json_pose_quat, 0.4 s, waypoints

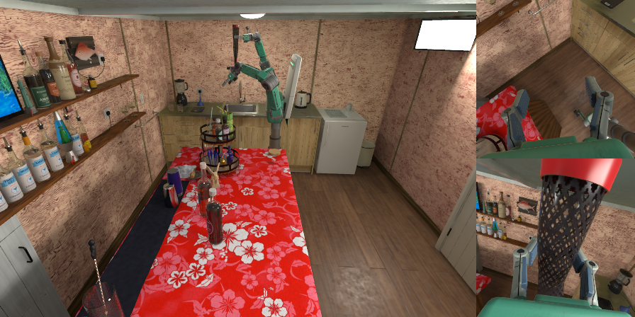R 447 -143 1866, 98 21 2, 21 -98 0, 51. L 494 208 1489, 60 -28 -74, -43 -90 0, 91. Base. Camera 168 2518 1951, 8 -88 -47, -100 -9 -1
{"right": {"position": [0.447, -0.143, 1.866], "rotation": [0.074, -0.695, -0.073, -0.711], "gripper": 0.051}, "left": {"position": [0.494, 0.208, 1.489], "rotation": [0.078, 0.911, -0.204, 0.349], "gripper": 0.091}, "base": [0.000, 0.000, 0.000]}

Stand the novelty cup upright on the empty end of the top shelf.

{"right": {"position": [0.442, -0.139, 1.867], "rotation": [0.077, -0.694, -0.070, -0.713], "gripper": 0.041}, "left": {"position": [0.489, 0.212, 1.490], "rotation": [0.079, 0.911, -0.205, 0.348]}, "base": [0.017, -0.003, 0.007]}
